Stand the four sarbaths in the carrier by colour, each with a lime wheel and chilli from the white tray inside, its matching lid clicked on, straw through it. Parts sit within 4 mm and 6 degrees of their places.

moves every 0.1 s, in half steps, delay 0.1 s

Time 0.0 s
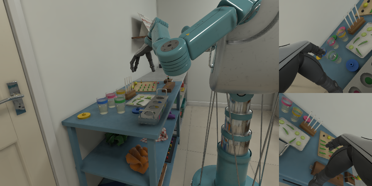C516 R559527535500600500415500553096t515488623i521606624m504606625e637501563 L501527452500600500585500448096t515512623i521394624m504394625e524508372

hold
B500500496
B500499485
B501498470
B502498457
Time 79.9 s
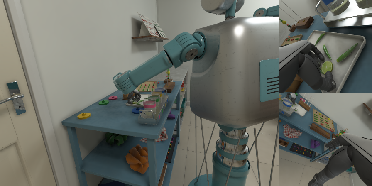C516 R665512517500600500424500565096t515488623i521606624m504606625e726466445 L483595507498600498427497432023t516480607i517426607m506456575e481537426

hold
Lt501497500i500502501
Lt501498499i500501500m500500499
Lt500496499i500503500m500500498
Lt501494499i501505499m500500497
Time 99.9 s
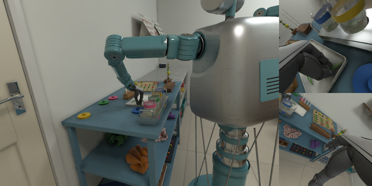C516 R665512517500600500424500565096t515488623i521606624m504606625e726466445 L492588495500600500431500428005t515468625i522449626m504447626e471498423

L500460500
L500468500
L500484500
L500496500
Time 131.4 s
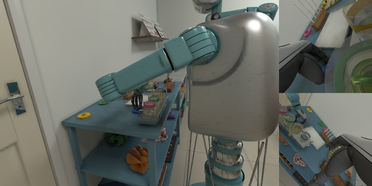C516 R590512516500600500402500518096t515488623i521606624m504606625e679466484 L490588470500600501547500412032t515476624i521430626m504429625e470532381

Lt500496500i500507499m500505500
Li500507499m500505500
Lt500502500m500505500
Li500505500m500505500
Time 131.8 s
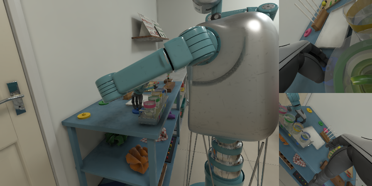C516 R590512516500600500402500518096t515488623i521606624m504606625e679466484 L490588470500600500547500412020t515472624i521439625m504436625e470532381

Lm500505500
Li500504500m500505500
Li500504500m500505500
Li500504500m500505500
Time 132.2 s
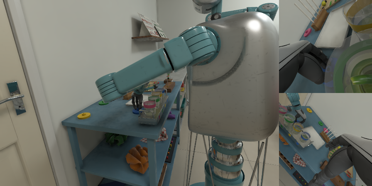C516 R590512516500600500402500518096t515488623i521606624m504606625e679466484 L490588470500600500547500412018t515476624i521443625m504442625e470532381

Li500504500m500505500
Li500505500m500505500
Li500505500m500505500
Lt501491499i499502499m500501499
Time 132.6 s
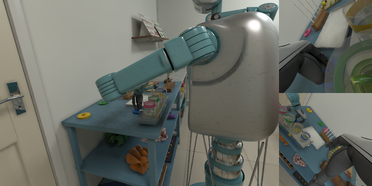C516 R590512516500600500402500518096t515488623i521606624m504606625e679466484 L490588470500600500547500412016t515478624i521446626m504446626e470532381

Lt501485497i499505497m501502498
Lt502479495i499507496m501502497
Lt501482496m501504498
Lt501483496i499511496m500507497
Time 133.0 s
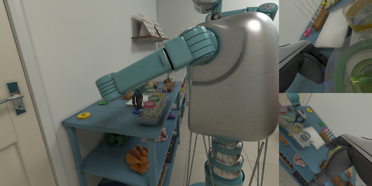C516 R590512516500600500402500518096t515488623i521606624m504606625e679466484 L490588470500600500547500412013t515474624i521446625m504445625e470532381

Lm500508497
L500494500
L500478500
L500454503500504500500t501486496i499509496m500506497
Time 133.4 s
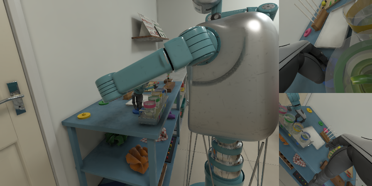C516 R590512516500600500402500518096t515488623i521606624m504606625e679466484 L490587470500600500547500412013t515474624i521447625m504446626e470532381

L504432505500508500500t501488497i500507497
L512414511500510500500
L522408518500512500500m501505498e487448525
L535410527500514500500
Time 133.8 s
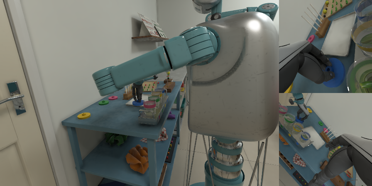C516 R590512516500600500402500518096t515488623i521606624m504606625e679466484 L492572472500600500541500409013t515474624i522447625m503446625e468526382

L550420537500516500500
L562438548500518500500
L570458556498516499500
L577476561500516500500
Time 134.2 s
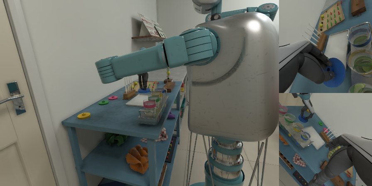C516 R590512516500600500402500518096t515488623i521606624m504606625e679466484 L503557480500600500530500405013t515474624i522447625m504445626e469517393

L581490562500516500500e542488580
L581498562500514500500
L578504559500514500500
L565512550502512501500
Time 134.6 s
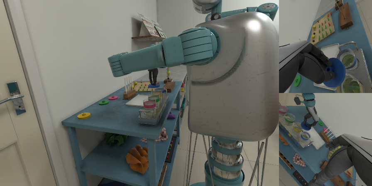C516 R590512516500600500402500518096t515488623i521606624m504606625e679466484 L520554494500600499519499402013t515474624i522447625m504445626e477514411

L544520535502508501500
L525520520t501487497m500506497
L510510507
hold
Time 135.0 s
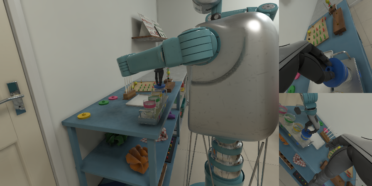C516 R590512516500600500402500518096t515488623i521606624m504606625e679466484 L529558500500600499514500401013t515474624i522447625m504446626e485516420

hold
hold
L499506504500500497500
L499512509497500498500
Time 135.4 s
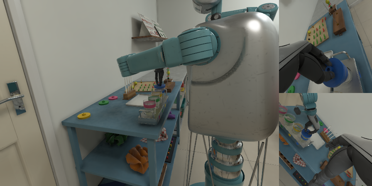C516 R590512516500600500402500518096t515488623i521606624m504606625e679466484 L529558500500600500514500401013t515474624i522447625m504446625e485516420

L499516509497500498500
L500516503t501486497i499508497m501506497
L500512500t501485497
Lt501483496i498508497
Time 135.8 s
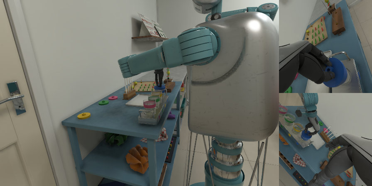C516 R590512515500600500402500518096t515488623i521606624m504606625e679466484 L529560502502600499514499401013t515475625i522447625m504446625e486518420

Lt501481495
Lm500506498
hold
hold
